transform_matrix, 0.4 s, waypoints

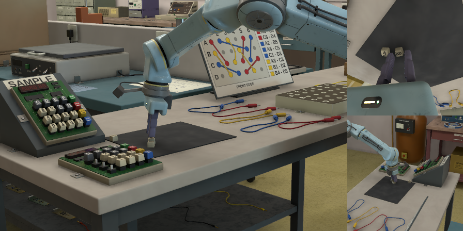R 410 -537 895, 14 -8 -99, -54 -84 -1, 24. Camera 1334 548 1259, -66 -71 -23, -73 68 -2
matrix: 0.828 -0.542 0.145 0.410 -0.535 -0.841 -0.084 -0.537 0.167 -0.008 -0.986 0.895; gripper: 0.024

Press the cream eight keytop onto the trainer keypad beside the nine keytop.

matrix: 0.826 -0.545 0.144 0.412 -0.538 -0.839 -0.084 -0.538 0.167 -0.008 -0.986 0.884; gripper: 0.000
